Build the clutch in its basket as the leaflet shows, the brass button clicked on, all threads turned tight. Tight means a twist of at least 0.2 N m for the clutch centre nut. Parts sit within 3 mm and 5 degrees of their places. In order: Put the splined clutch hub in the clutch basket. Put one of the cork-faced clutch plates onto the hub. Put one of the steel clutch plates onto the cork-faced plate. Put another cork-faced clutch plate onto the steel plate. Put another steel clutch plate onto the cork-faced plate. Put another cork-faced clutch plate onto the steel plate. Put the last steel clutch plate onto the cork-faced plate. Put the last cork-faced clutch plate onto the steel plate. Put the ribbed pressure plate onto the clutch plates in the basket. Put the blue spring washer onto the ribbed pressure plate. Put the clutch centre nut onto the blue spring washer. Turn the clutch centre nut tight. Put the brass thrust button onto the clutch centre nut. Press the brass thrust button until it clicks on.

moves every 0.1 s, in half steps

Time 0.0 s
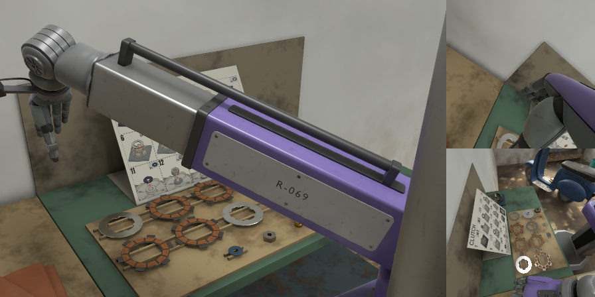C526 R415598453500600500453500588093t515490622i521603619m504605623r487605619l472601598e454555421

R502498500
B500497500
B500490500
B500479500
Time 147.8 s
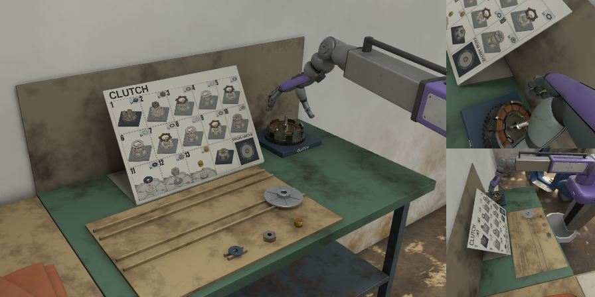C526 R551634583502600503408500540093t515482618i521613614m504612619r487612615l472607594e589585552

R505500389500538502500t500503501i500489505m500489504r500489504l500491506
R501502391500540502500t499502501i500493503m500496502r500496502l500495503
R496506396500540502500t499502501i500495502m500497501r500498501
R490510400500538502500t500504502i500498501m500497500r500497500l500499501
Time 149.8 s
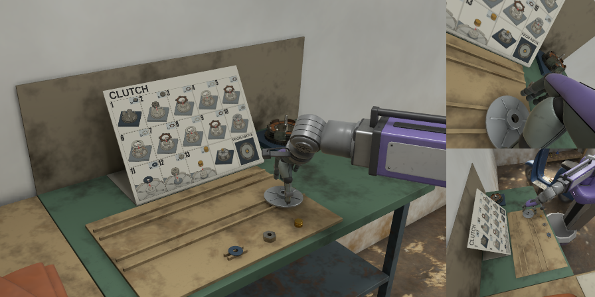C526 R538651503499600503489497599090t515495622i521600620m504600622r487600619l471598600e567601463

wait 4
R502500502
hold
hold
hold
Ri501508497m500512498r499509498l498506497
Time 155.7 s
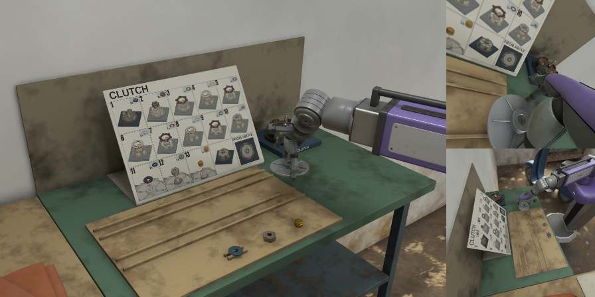C526 R542642521499600502488498599093t515487620i525629604m504595625r485626608l468610593e570593478

R534476617
R534476617
R534476617502498502500
R532476619
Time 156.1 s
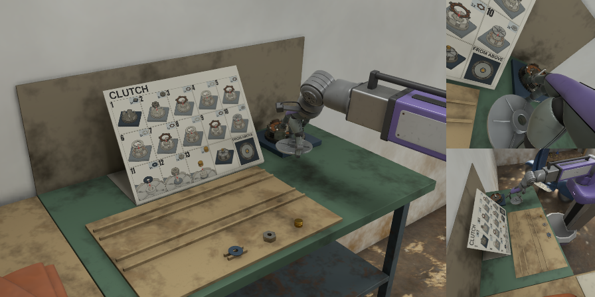C526 R548638543498600503487497599093t515487620i525629604m504595625r485626608l468610593e574590497

R528480620502498504500
R518484621
R510490622
R502494622504500502500
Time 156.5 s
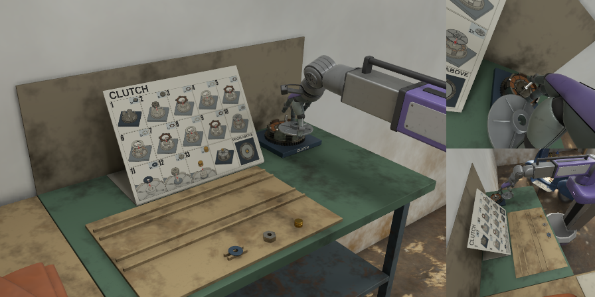C526 R552635567496600503486496599093t515487620i525629604m504595625r485626608l468610593e577588519

R497498615
R494500607502498502500
R493500595502498502500
R492498579
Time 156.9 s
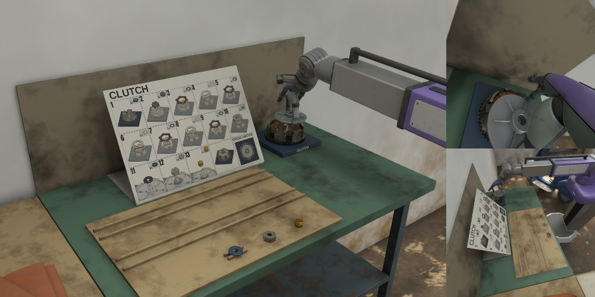C526 R550636589495600504485496599093t515487620i525629604m504595625r485626608l468610593e575588539

R494498561
R496498545
R501498526
hold
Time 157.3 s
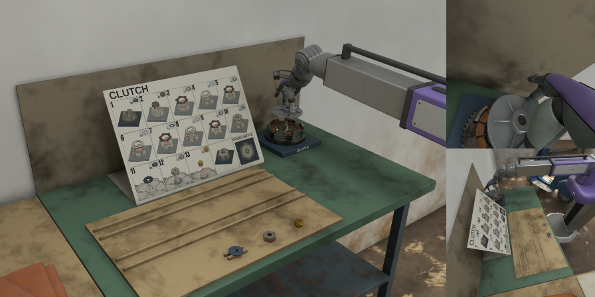C526 R549636599495600504485495599093t515487620i525629604m504595625r485626608l468610593e573588548

R502496500
hold
R502496498500500502500
hold
hold
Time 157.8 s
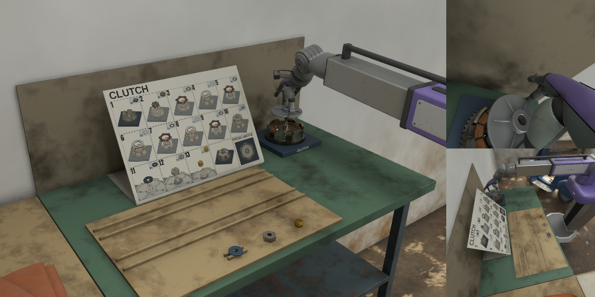C526 R549636599494600505485495599093t515487620i525629604m504595625r485626608l468610593e574588548

hold
hold
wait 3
R502500498
R502504498500502500500
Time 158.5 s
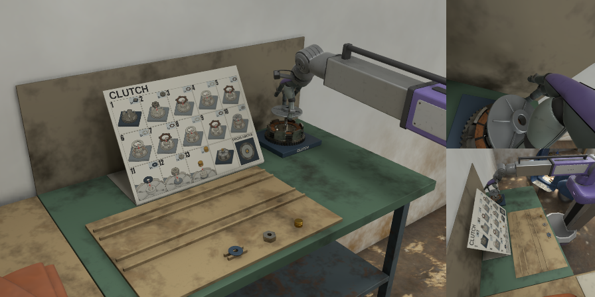C526 R549636599494600505485494599093t515487620i525629604m504595625r485626608l468610593e574588548

R502506498
R502506498500502502500
R502512498
R502518500
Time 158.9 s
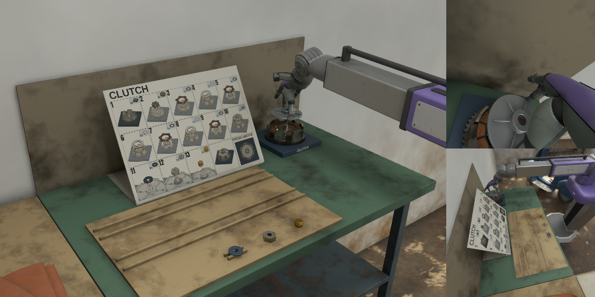C526 R549638598494600505486494599093t515487620i525629604m504595625r485626608l468610593e573590548

R502524500
R502528500
R502530498
R502530498
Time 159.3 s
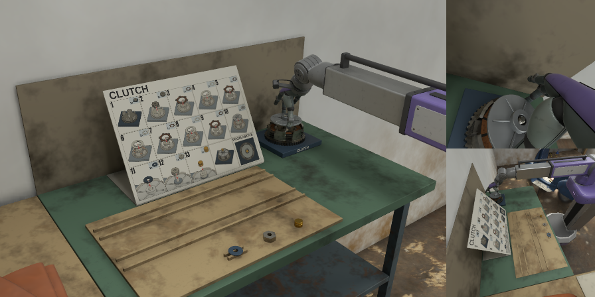C526 R549644598494600505486494599093t515487620i525629604m504595625r485626608l468610593e573595548

R502526498
R502520500
R502510500
hold
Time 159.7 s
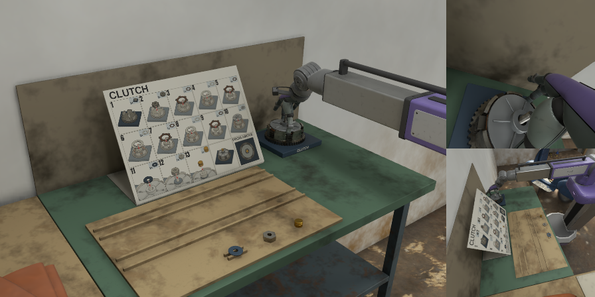C526 R549648598494600505486494599093t515487620i525629604m504595625r485626608l468610593e573599548

hold
Rt500504501m500495500
Rt501500500m499500500
Rt500499500m500501500
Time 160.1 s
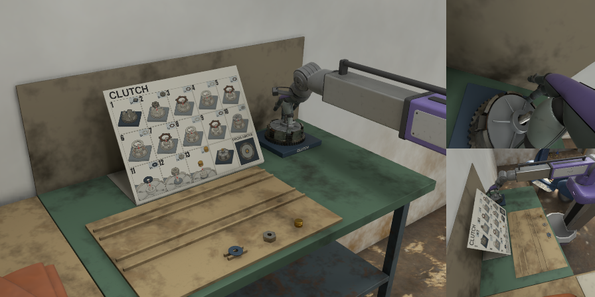C526 R549648599494600505486495599093t515486619i525629604m504595625r485626608l468610593e573599548

Rt500499500i500501499r500501499l500501499
Rt499499499i500502498m500501500r500502498l500502498
Rt498498499m500502500l500502498
Rt498494498i500502497m500506499r500503497l500505496
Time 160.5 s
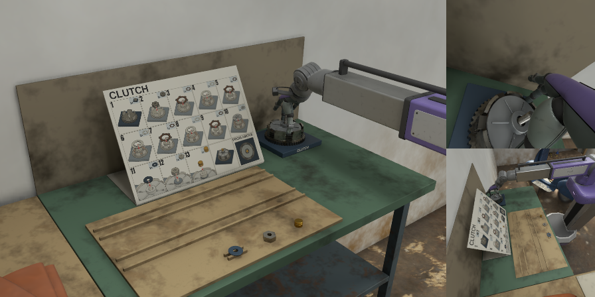C526 R549648598494600505486494599093t515485619i525631602m504597625r485628607l468611591e573599548

Rt500491494i498499500m500513495r501501498l501504496
Rt501491494i497491505m500516492r502495502l502503497
Rt502494496i497490506m500510494r502494504l502500500
Rt504496499i498489507m500509495r501492505l502499501
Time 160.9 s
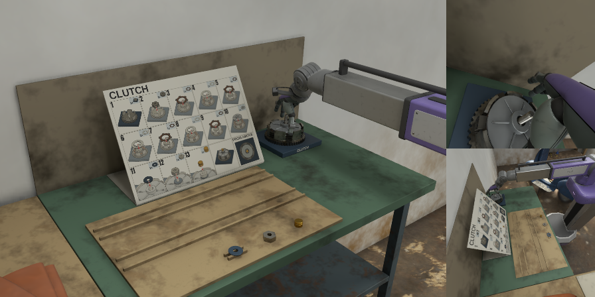C526 R549648598494600505486494599093t512479616i522624606m504612618r487625608l470615587e573599548

Ri499493505r501494504l502498502
R502490498t500496499i499495503r501495502
R502478498t500499500
R502460498t500501501i500498501
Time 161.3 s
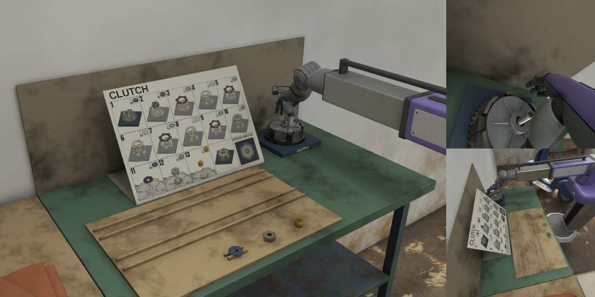C526 R549647598494600505486494599093t515475615i521617611m503617615r488618611l472613589e573598548

R504448500t500502501
R504442500
R502444500t500501500
R502454500
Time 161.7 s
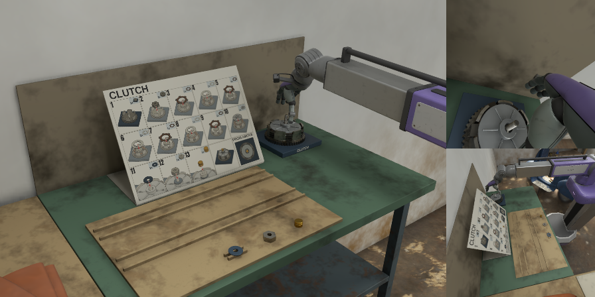C526 R549637598494600505486494599093t515477616i521616612m504617615r488618611l472613589e573589548

hold
hold
R502498498
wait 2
Rt500501501i499498501m500494502r500499501
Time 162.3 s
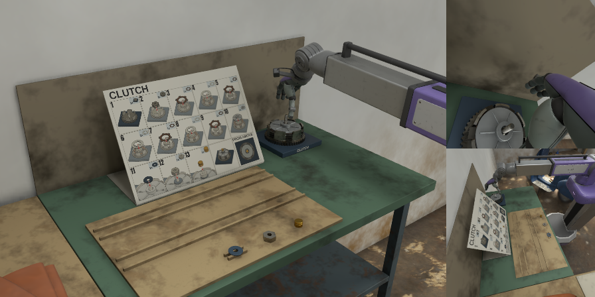C526 R549634598494600505486494599093t515477616i521616612m504617615r488618611l472613589e573587548

Rt501505503i497495504m500469504r499485505l500495504
Rt501509505i495491506m501442495r499451504l502467514
Rt498511505i496490505m502432474r502423480l506437505
Rt499509503i497492503r504435465l509431482
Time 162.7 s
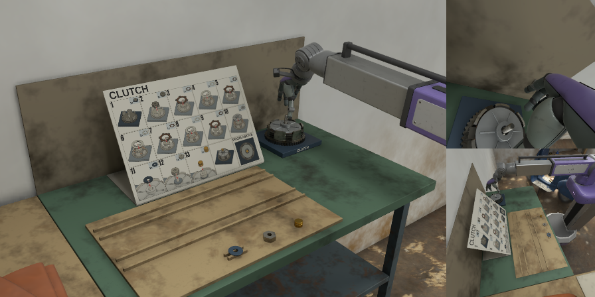C526 R549634598494600505486494599084t515485620i517608617m504561612r487569615l474580603e573587548

Rt501505502r503465467l507454471
Rm501494492r502488481l505480475
Rt501500500m501496493r501496492
R504496496t499502500i500498501r501498495l502498494
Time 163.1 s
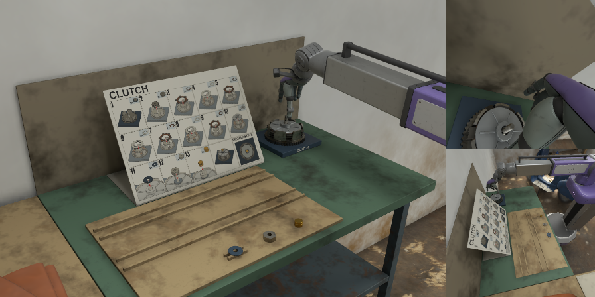C526 R549634598494600505486494599066t516490622i515604618m506539590r491532581l481533574e573587548

R503496474t499505500i500495502
R505496443t500508500i500493503m500499499
R506498413500502498500t500510500i500491503
R506498397t500511499i500490502
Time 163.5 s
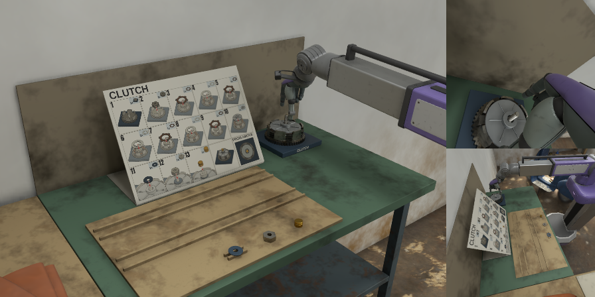C526 R549634589494600505487494599053t515498622i515596621m506537587r492532578l481533571e574587539

R505498387t500511500i500489502
R504498381t500511500i500490502
R498500380t500509500i500492501
R490504380498500498500t500507500i500492500
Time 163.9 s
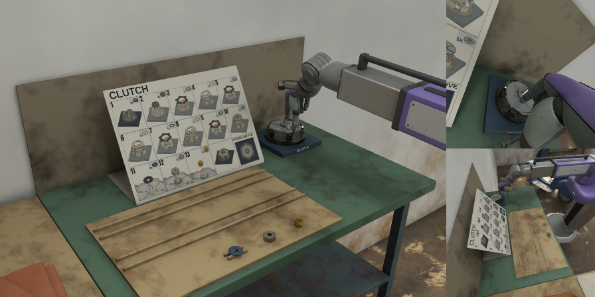C526 R550634567494600505487494599034t515511622i516584623m506536587r492532578l481533571e576587518

R478508380t500505500i500495500
R471510384498502498500t500505500i500496500
R463510387t500502500i500492500m500499499r500499499l501500499
R459512389498502498500t500495500i499498500m500499500l501500500
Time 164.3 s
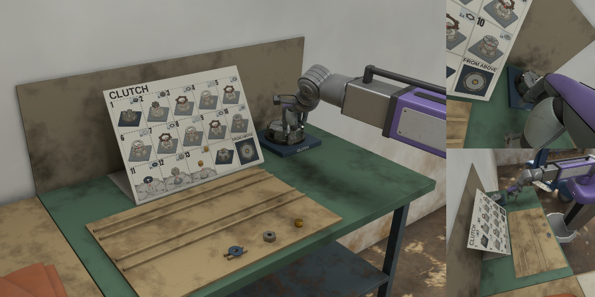C526 R544636544496600505488494599024t515518622i516577623m506536587r492532578l481533570e572589497

R457514388t500498500m500500501
R457514390496500498500t500500499i500502500m500501500
R457512388t501512498i501489499m500500498r500500498l501500499
R459512389498500498500t500501500i500501500m500500499r499500500l500500501
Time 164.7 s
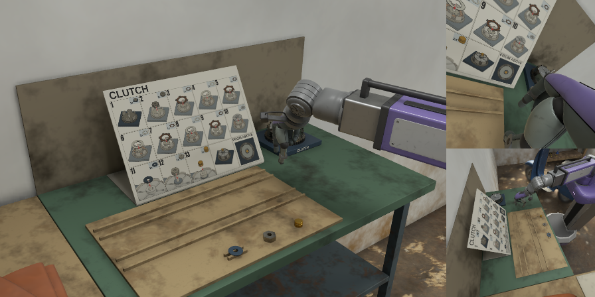C526 R536639523497600504488496599022t515518621i515574623m506536586r492531578l482532570e565591479

R457512388498502498500i500501500l500500501
R457514390t499497501i499507500m500500501r500500501
R457514390
R459514391498500498500
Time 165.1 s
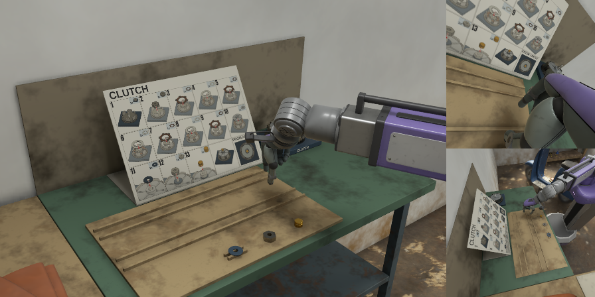C526 R527642501498600504490496599024t515517622i515576623m506536587r491531578l481532571e558593461

R457512390
R455512390496500498500
R455514388
R457514390
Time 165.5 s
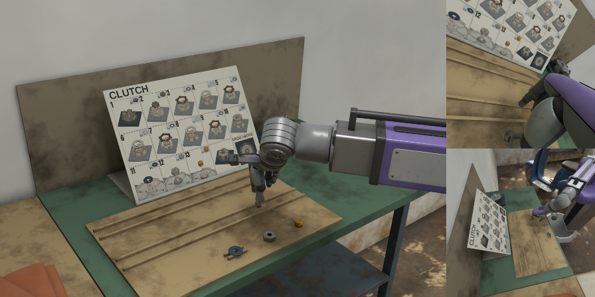C526 R518645479499600503490497599024t515518622i515577623m506536587r492531578l481532571e550595444

R459514393498502500500
R462514401
R467518411498500498500
R473522424
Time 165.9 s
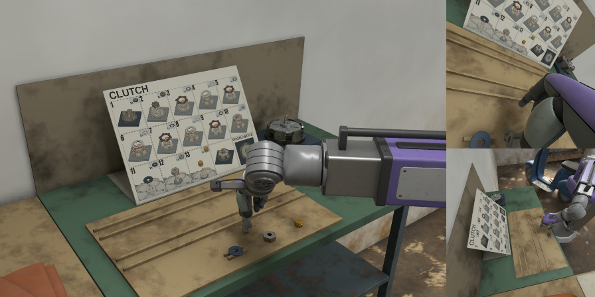C526 R511648460499600503491497600024t515518622i515577623m506536587r492531578l481532571e543598429

R480522442
R488520457498500500500
R496512476
hold
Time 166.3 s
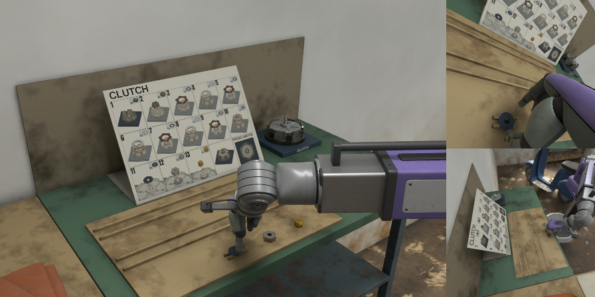C526 R508652450500600502490498600024t515518622i515577623m506536587r492531578l481532571e539601421

hold
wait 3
R500500502
hold
hold
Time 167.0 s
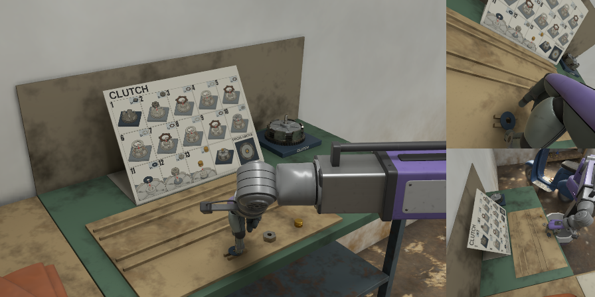C526 R507652450500600502490498600024t515518622i515577623m506536587r492531578l481532571e539601421

R502498502
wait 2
R500506500
R498514500
R498520502
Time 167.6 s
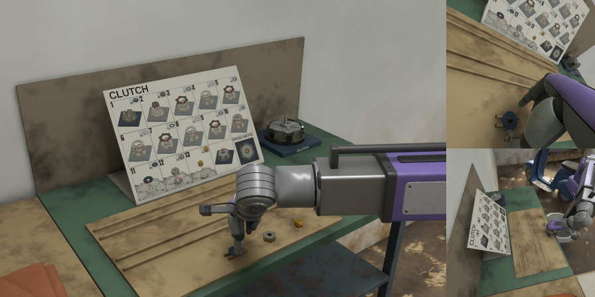C526 R507654450500600502490498600024t515518622i515577623m506536587r492531578l481532571e539602421

R502522502
R502522502
R502520500
hold
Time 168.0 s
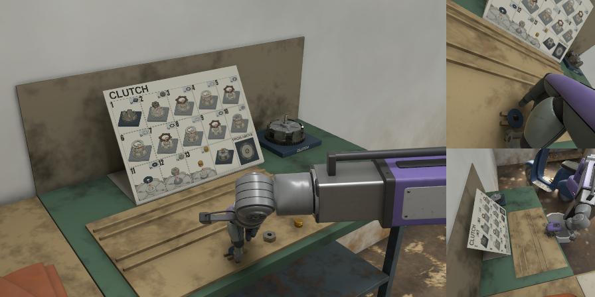C526 R507659451500600502490498600024t515518622i515577623m506536587r492531578l481532571e539606422

R502504500
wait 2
Rt500505500i500497500
Rt500507500i500495500
hold
Rt500505500i500496500
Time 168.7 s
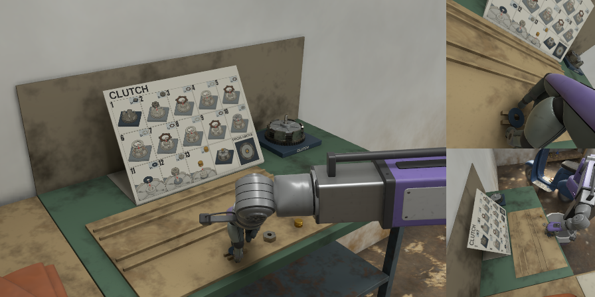C526 R507659450500600502490498600017t515523622i515573623m506536587r492531578l481532571e539606422

Rt500504500i500497500
Rt500504500i500497500
Rt500505500i500497500
Rt500505500i500497500
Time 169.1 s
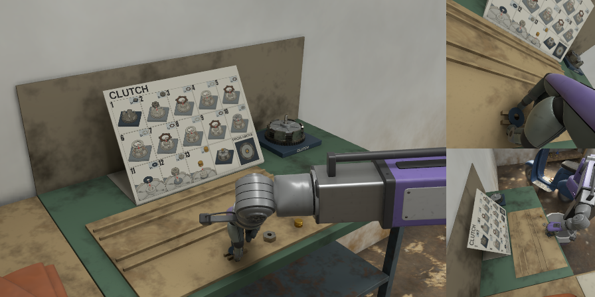C526 R507659450500600502490498600012t515526622i515570623m506536587r492531578l481532571e539606422

Rt500501500i500498500
Rt501505498i501496499m500500499r500500499l501500499
Rt501511496i501490498m500499496r500499496l501499497
Rt501515495i502487497m500498496l502499496
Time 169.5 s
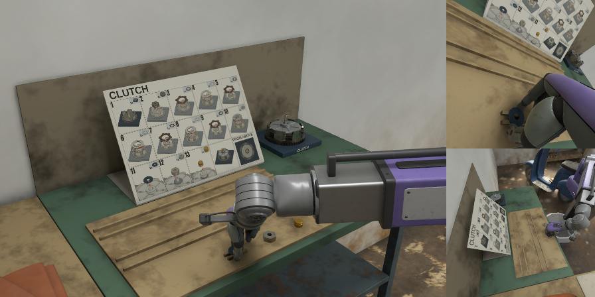C526 R507659451500600502490498600010t515528622i515568623m506536585r492531577l482532570e539606422

Rt501513496m500498496r500499496l502499496
Rm500498496r500499496l502500496
Rm500498496r500499496l502500496
Rm500499496r500499496l501499496
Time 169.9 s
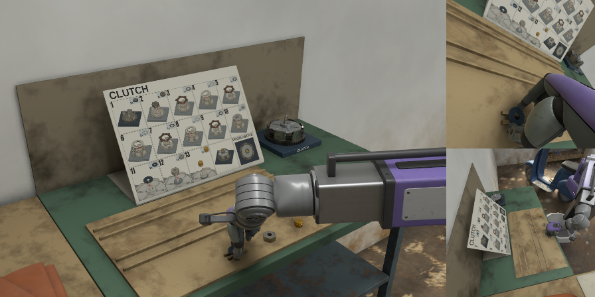C526 R507659451500600502490498600008t515528622i516568622m507533580r492530573l483531564e539607422

Rm500499496r500499496l501499496
R502496502m500499496r500499496l500499496
R502482502m500499496r500499496
R502464502m500499496r500499496l500501498
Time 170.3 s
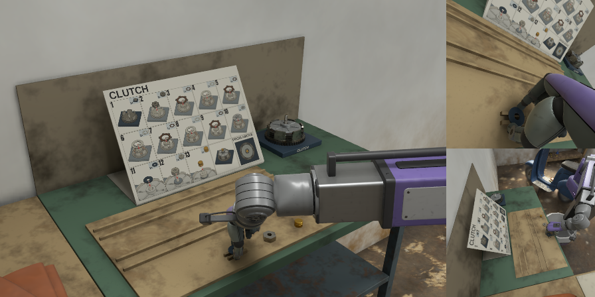C526 R507658451500600502490498600007t515528622i516568622m507532576r492528568l483530559e539606422

R502450500
R502446500m500500497r500500497l500501499
R502462500
hold
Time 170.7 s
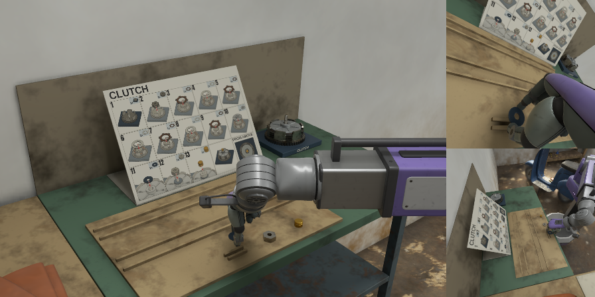C526 R507649451500600502490498600007t515528622i516568622m507532572r492528566l483531557e539598422

Rm500500498r500501498
hold
hold
R508486517
R516474539
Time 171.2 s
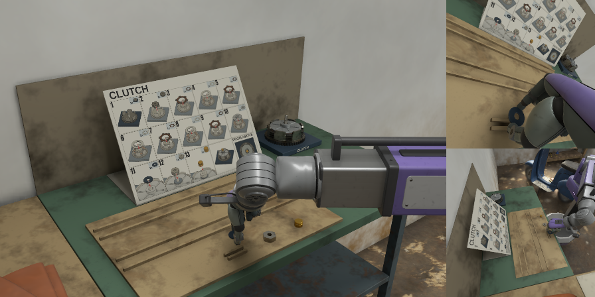C526 R507648451500600502490498600007t515528622i516568622m507532570r492529565l483531557e539598422

R529472568
R537480587
R542486602
R545486610
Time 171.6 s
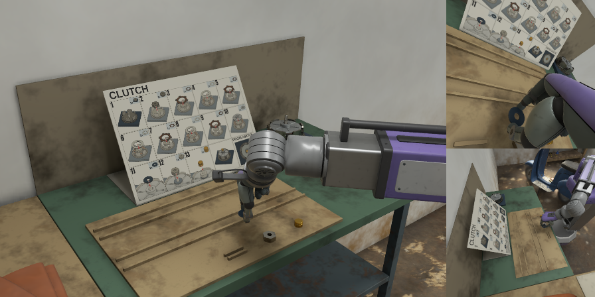C526 R513644467500600501490499600007t515528622i516568622m507532570r492529565l483531557e545594435

R545486612500500500500
R547486614
R547486612
R547486612
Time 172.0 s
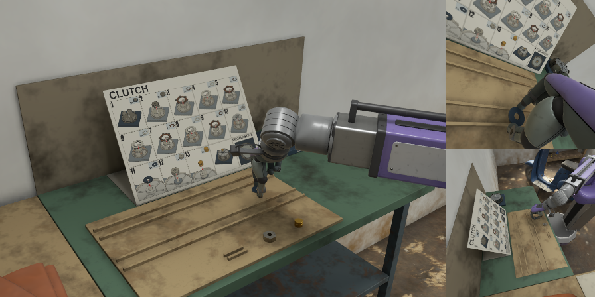C526 R522642489500600500490500600007t515528622i516568622m507532570r492529565l483531557e553592453

R547486612
R545488612
R545488612
R547486612500500502500
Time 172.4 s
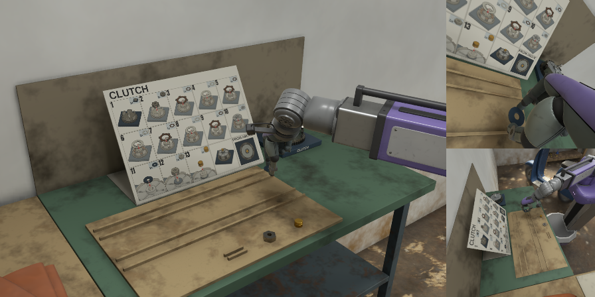C526 R531640510500600500490500600007t515528622i516568622m507532570r492529565l483531557e559590471

R547486612
R547486612
R545486612
R547486612
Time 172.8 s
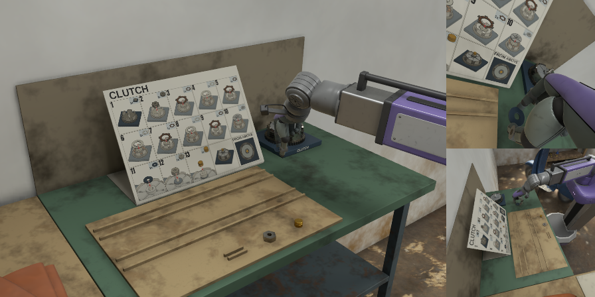C526 R539637532499600500490500599007t515528622i516568622m507532570r492529565l483531557e566588489

R547488612500502500500
R545488612
R537490613
R531492616
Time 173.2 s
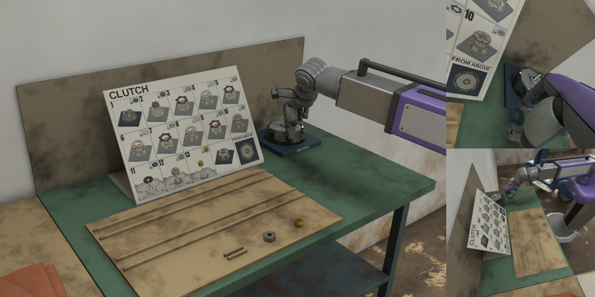C526 R548635554499600499491501600007t515528622i516568622m507532570r492529565l483531557e571586509

R522498618
R514500619
R507504616
R504504606
